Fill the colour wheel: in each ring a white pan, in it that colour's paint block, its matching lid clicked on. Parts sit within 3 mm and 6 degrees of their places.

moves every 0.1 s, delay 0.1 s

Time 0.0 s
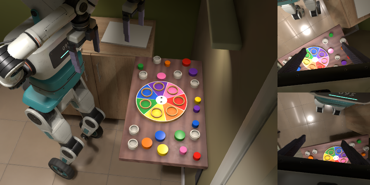C550 R444695458500600500545500589128e395643402 L492700511500600500546500589128e470650581

hold
B505500500
B515500500
B523500500
B522500500
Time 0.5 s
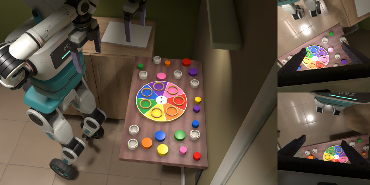C550 R449695455500600500545500589128e400643399 L497700509500600500546500589128e474650578

B513500502
B512500512
B522501529
B536502546
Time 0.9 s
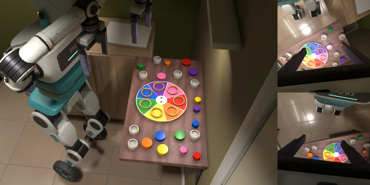C550 R456695455501600500541500591128e411643397 L502699510501600500542500591128e478650578

R506502499 L506503500 B546502556
B548502558
B544502553
B533501541
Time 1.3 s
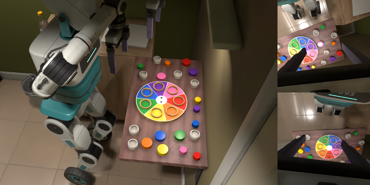C550 R482695459500600500525500597128e446643394 L518700521500600500526500597128e482650585

B518501523
L497499499
L496498499
hold
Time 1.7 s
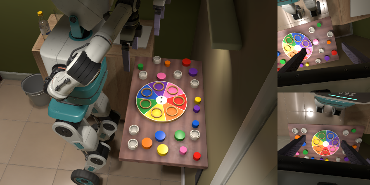C550 R487695461500600500521500598128e455643395 L520700524500600500522500597128e482650586

hold
L502501500
hold
hold
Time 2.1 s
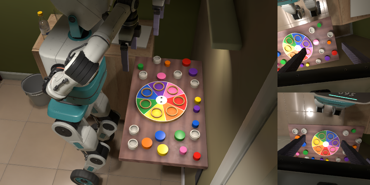C550 R488695461500600500521500598128e454643395 L521700524500600500522500597128e482650586

hold
hold
R500509492500500500460 L500508502500500500460
R501518482500499500460 L500517504500499500460
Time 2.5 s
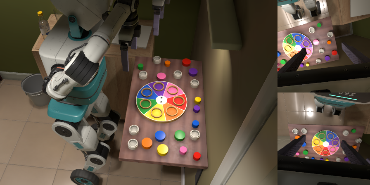C550 R488698458500600500521500598128e454643393 L521702525500600500522500598128e482651587

R502526473500498500460 L501525505500498500460e507516511
R502531468 L502530506500498500500e508520513
R502535466500498500460 L502533508500498500500e506518513
R501536464500498501476 L501534508500498500460e503515512
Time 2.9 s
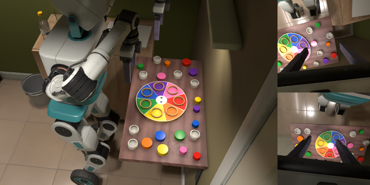C550 R489712444500600501518499598064e452651380 L522716528500600500519500598088e485658592

R501537464500498501500 L501534508500498500472e502514511
R502537464499498500500 L502534508500498500500e501514510
R502537464 L502535508500498500500
R502536464500498500500 L502535508500498500500
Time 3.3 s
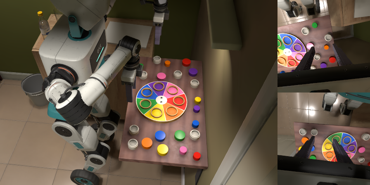C550 R489728428500600500516500599064e448663368 L522731531500600500516500599064e486664596

R502536464500498500500e484525478 L501534507500498500500e506523510
R502537464499498500500e483523480 L501534507500498500500e505522509
R502537465499498500500e483525482 L502535508500498500500e504520508
R502537466e483525484 L502534508500498500500e504522508
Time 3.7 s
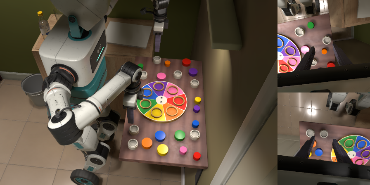C550 R490745413500600500513500599064e440674358 L523746534500600500513500599064e488673600

R502536467500498500500e483524486 L501532507500498500500
R502533471e485520489 L501529506
R501526478499499499500 L501523504500499500500e502514504
R501519485499499499500 L501517503500499500500e502515504
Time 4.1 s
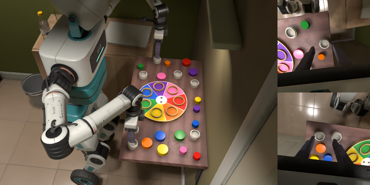C550 R491757402500600501511499599064e434683353 L523757536500600500511500599064e489680603

R500510493 L500509502e501509502
hold
hold
hold
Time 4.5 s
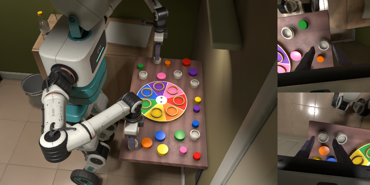C550 R491759400500600500510500599064e433685353 L523759537500600500511500599064e489683603

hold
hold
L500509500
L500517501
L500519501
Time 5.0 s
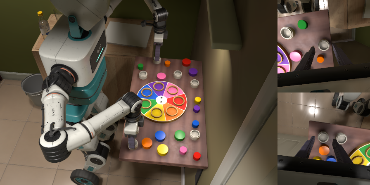C550 R491759400500600500510500599064e433685353 L523764537500600500511500599064e490684603

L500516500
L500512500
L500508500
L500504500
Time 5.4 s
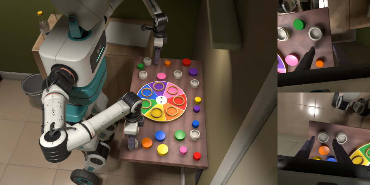C550 R491759400500600500510500599064e433685353 L524768537500600500511500599064e491686603

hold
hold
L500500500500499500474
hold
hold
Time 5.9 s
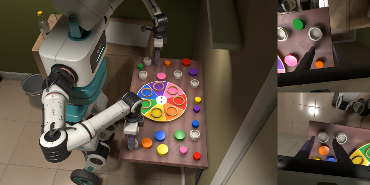C550 R491759400500600500510500599064e433685353 L523769537500600500510500600064e491686603

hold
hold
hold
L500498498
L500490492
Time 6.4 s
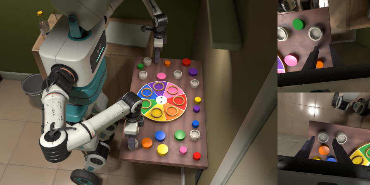C550 R491759400500600500510500599064e433685353 L523769537500600500510500600038e491686603

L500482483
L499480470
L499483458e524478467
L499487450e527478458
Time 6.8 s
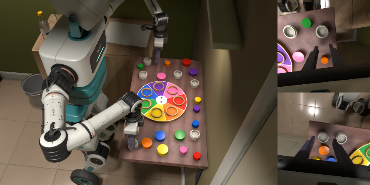C550 R491759401500600500510500599064e433685353 L523762527500600500510500600038e498679594

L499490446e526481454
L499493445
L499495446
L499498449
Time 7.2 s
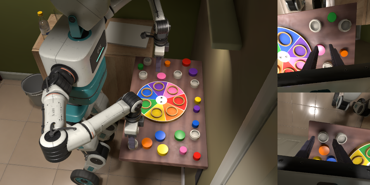C550 R491759400500600500510500599064e433685353 L523757504500600501510499600038e509673572

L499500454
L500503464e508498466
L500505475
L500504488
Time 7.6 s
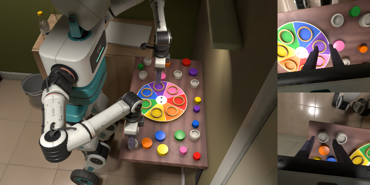C550 R491759400500600500510500599064e433685353 L523758485499600501510499600038e513672556

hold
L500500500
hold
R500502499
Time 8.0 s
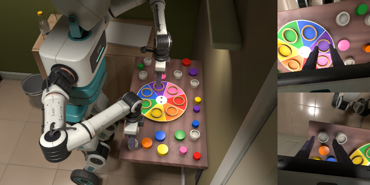C550 R491759401500600500510500599064e433685353 L522759484500600500510500600038e513672556

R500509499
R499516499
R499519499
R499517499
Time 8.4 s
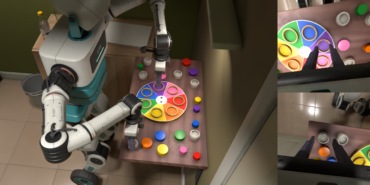C550 R491765400500600500510500599064e433687353 L523759484500600500510500600038e513672556

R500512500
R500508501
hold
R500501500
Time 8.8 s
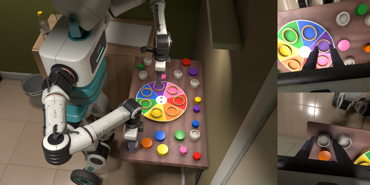C550 R491769400500600500510500599064e434688352 L523759484500600500510500600038e513672556

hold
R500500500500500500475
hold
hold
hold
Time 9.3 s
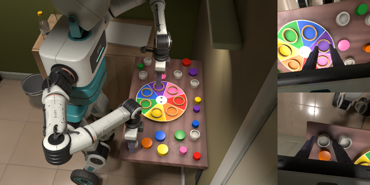C550 R491769400500600500510500599046e434688352 L523759484500600500510500600038e513672556

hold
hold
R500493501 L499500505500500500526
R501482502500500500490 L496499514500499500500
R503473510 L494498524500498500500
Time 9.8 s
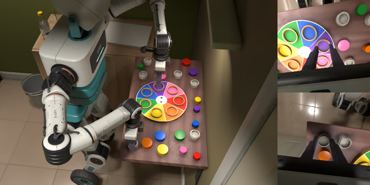C550 R491765400500600500510500599045e434687353 L522759487500600500509500600038e513672559

R506471524e519481510 L492498532500497500500
R510476537e531476516 L490499537500497500500
R513485545e539477522 L490499540500496500500
R514492548e542483526 L490499540501496500500
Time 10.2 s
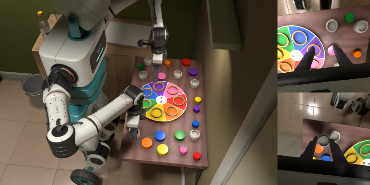C550 R494756412500600500510500599045e446678359 L518758500500600500505500600064e508672574

R514497550e542486529 L489499540501496500500
R514500551e541488533 L489500540501496500500
R514503550e539491536 L489500541500496501500
R513504548 L490501539500496501500
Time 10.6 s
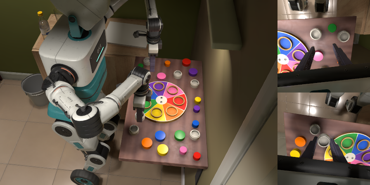C550 R500755434500600499510501599045e464672374 L514758517500600500499500600064e498676592

R513505545 L491502536501497500500
R511507537 L492503530501497500500
R508508527 L494504522501497500500
R504507516 L496504513
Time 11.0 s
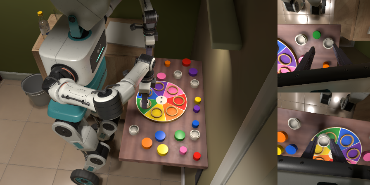C550 R505757452500600500510500599045e475673387 L510759532500600499494501600064e488682604

R502503506
R501500501500500500500 L500501501
hold
hold
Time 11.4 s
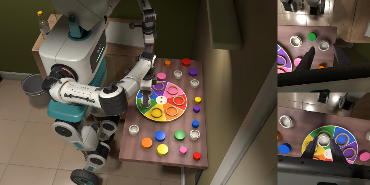C550 R506759455500600500510500599045e477673388 L509760534500600500493500600064e487683605

R499505500 L501508500
R499510500 L501516500
R500512500 L501518500
R500510500e502501503 L500515500
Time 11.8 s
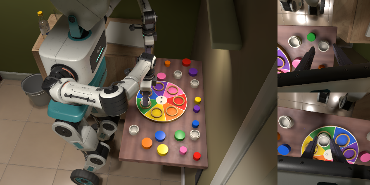C550 R506761455500600500510500599045e477675388 L509764534500600500493500600064e488685605

R500507500 L500511500
R500505500 L500507500
L500504500e500505502
hold
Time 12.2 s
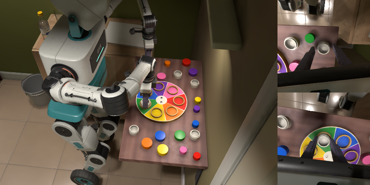C550 R506765455500600500510500599045e478675389 L510769534500600500493500600064e489687605

hold
R500500500500500500512 L500499500500500500474
hold
hold
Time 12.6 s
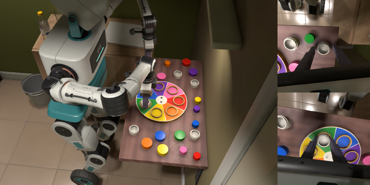C550 R506765455500600500510500599057e478675389 L509769534500600500493500600052e489687605

hold
hold
hold
R500498500 L500499499500500500492
R500490500 L501490497
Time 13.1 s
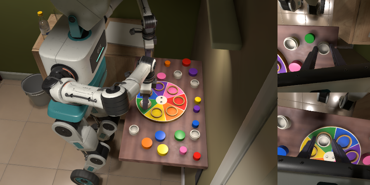C550 R506764455500600500510500599057e478675389 L509768534500600500493500600045e489687605

R500481498 L502480492500502500500
R497475492 L505476481500503500500
R493473484500500500507 L508477471500503500500
R490479474 L511482462500504500500
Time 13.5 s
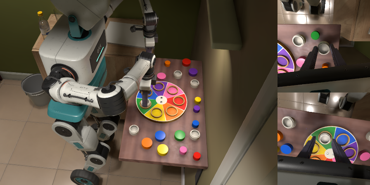C550 R504754452500600500510500599057e473671385 L512759527500600500496500600045e494681598

R487488467 L511487457500504500500
R486496463e472500470 L512492455499504500500e525484458
R485501462 L512496455499504500500e522487458
R485504463 L512499456499504500500e520492458
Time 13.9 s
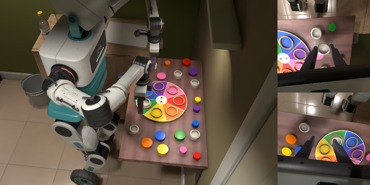C550 R498752434500600500510500599064e461671372 L517755505500600501503499600045e505674580

R486508464 L512502456499504500500
R487512467 L512504458499503500500
R489514471 L511505462500503499500
R492514480 L508506471500503499500
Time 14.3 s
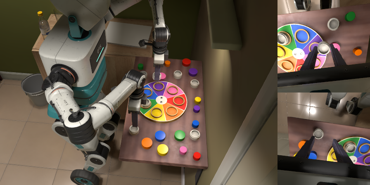C550 R493756422500600500510500599064e449677361 L522757489499600501508499600045e513674562

R495514489 L505508481499503499500
R498508496 L503505491
R500502499
hold
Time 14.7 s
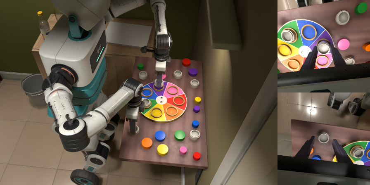C550 R492760419500600500510500599064e447680359 L523759484500600500511500599045e514675557

hold
R500508500 L500505500
R500516500 L500510500
R500519500 L500512500
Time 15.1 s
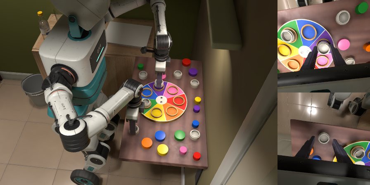C550 R492764419500600500510500599064e448681359 L523761484500600500510500599045e515676557

R500516500e504503501 L500510500e501502498
R500511500 L500508500e500499498
R500507500 L500505500e500500499
hold
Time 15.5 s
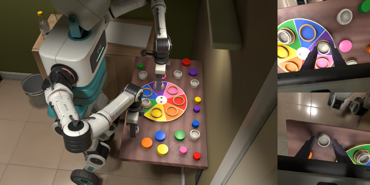C550 R492769419500600500510500599064e449683359 L523764484500600500511500599045e515677556

hold
R500500500500500500475 L500500500500500501513
hold
hold
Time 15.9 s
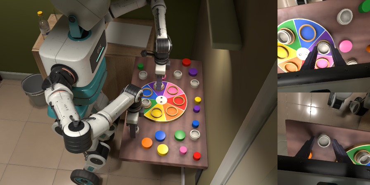C550 R492769419500600500510500599045e449683359 L523764484499600500511500599045e515677556

hold
hold
hold
R501498501500500500492 L500498500
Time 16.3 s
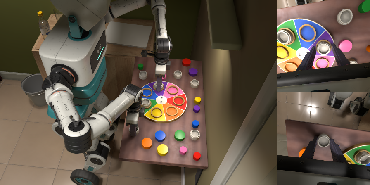C550 R492769419500600500510500599044e449683359 L523764484499600500510500599058e515677556

R503492503 L501489501
R507484505 L503479502
R514481511 L509473508
R520482518 L517472515500500500506
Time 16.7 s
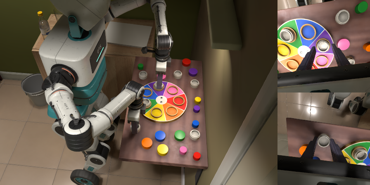C550 R496762422500600500510500599044e452680362 L526755486500600500510500599058e514674558

R526485522 L527480523
R529489524e527489523 L533490528
R529492525 L535500530
R529494525 L534507530e498507515
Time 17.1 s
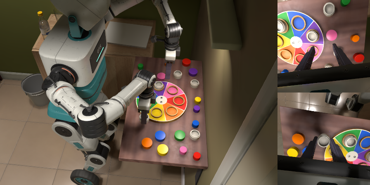C550 R507758432499600500510501599044e464676372 L538751497499600500510500599064e512675567

R528498524 L531512527
R526500521 L528515523
R520503516 L520516516
R513505510 L511515510
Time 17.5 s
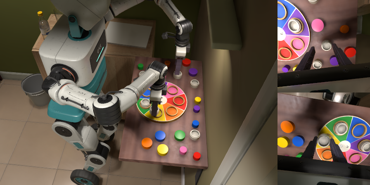C550 R518758441499600500510500599044e473676382 L550758507499600500510500599064e512680571

R506503505 L504509504
hold
R500500500
hold
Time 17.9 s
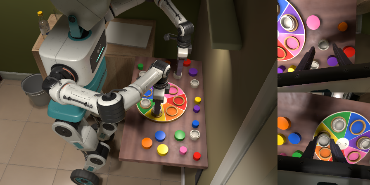C550 R519759442500600500510500599044e475677383 L551760508499600500510500599064e512681571

hold
L500500500
R500503500 L500505500
R500508500 L499513500
R499511500 L499518500
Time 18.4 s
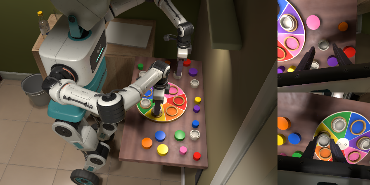C550 R519760442500600500510500599044e475678383 L551762508499600500510500599064e513682571

R500510500 L500517500
R500509500 L500513500
R500507500 L500509500e501500498
R500504500 L500505500
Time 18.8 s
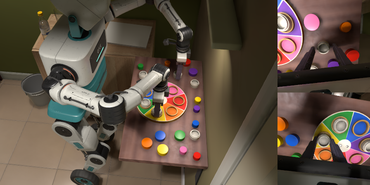C550 R519764442500600500510500599044e476680383 L551768508499600500510500599064e513684571

L500502500
hold
L500500500
R500500500500500500513 L500500500500500500475
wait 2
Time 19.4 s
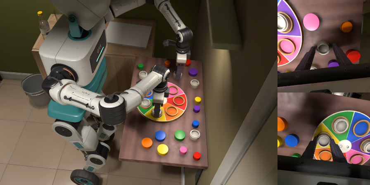C550 R519765442500600500510500599044e476680383 L551769508499600500510500599064e513684570

hold
hold
hold
hold
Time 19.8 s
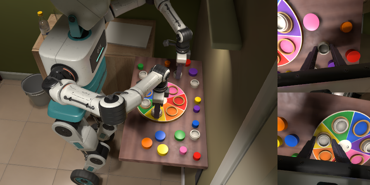C550 R519765442500600500510500599057e476680383 L551769508499600500510500599045e513684570

L500500500500500500492
R500494500 L499495498
R501483499500500499500 L498488496
R508474494500500498500e494486500 L497483490
R518471487500500498500 L494481482
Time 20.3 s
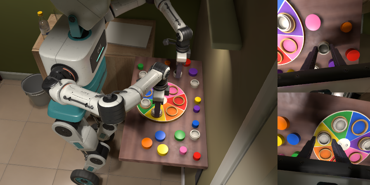C550 R520758441501600500510500599057e474676383 L550764506500600500511500599045e513682569

R529476480500500498500 L492483475
R536486475500500497500 L491486470
R540495472499500497500 L490490468
R541499471499500497500 L489493468e503493475
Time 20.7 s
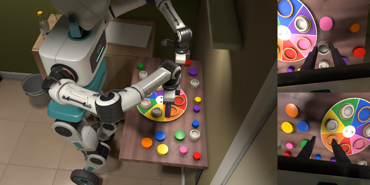C550 R535751431505600500510500599057e474677383 L546758493500600500510500599045e515680561

R541503472499500496500 L489496468e503494474
R541506471499500496500 L491499470e503497475
R539510472499500496500 L492502475
R536513475 L494505483
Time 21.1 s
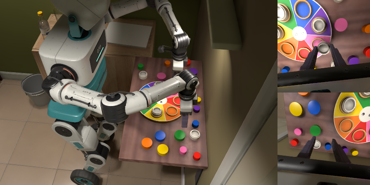C550 R554754417509600499510500599057e479682386 L542758480499600500510500599045e516678550

R529514481499500497500 L497504490
R520515488499500497500 L499502496
R511512493
R504505498500500498500
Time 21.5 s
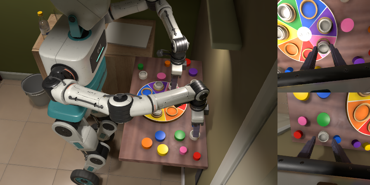C550 R562759412512599499510500599057e482687390 L541759478499600500510500599045e517679548

hold
R500500500
L500500500
hold
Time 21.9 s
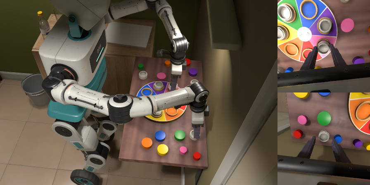C550 R562760412513599499510500599057e482687389 L541759478499600500510500599045e517679548

R500501500 L500501500
R499508501 L500505499
R498515501 L501510499
R499517500 L501511500
